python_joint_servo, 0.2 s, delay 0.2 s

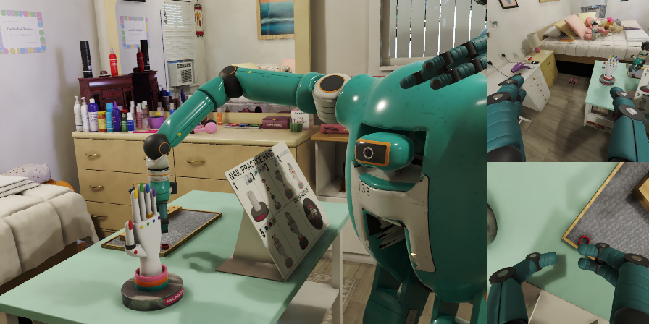R joints 68 95 -87 90 -80 58 -61, 394 -546 78, 1 -2 -100, -35 -94 2, 27, tips 0 -23 130, 12 21 130, -12 21 130. L joints 24 81 42 139 -79 68 -74, 355 230 509, 73 -57 -37, -65 -74 -15, 126, tips 0 75 145, 12 -74 147, -12 -74 147. Torso joints 476. Base. Camera 969 648 564, -57 -79 -23, -80 59 -5
right.servo_j([1.192, 1.655, -1.526, 1.568, -1.390, 1.015, -1.069])
right.gripper.move(0.027)
right.move_thumb(0.000, -0.023, 0.130)
right.move_index(0.012, 0.021, 0.130)
right.move_middle(-0.012, 0.021, 0.130)
left.servo_j([0.412, 1.421, 0.731, 2.423, -1.386, 1.184, -1.286])
left.gripper.move(0.126)
left.move_thumb(0.000, 0.075, 0.145)
left.move_index(0.012, -0.074, 0.147)
left.move_middle(-0.012, -0.074, 0.147)
torso.move(0.476)
base.move(0.000, 0.000, 0.000)

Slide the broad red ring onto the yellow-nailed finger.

right.servo_j([1.079, 1.611, -1.546, 1.446, -1.312, 0.905, -1.098])
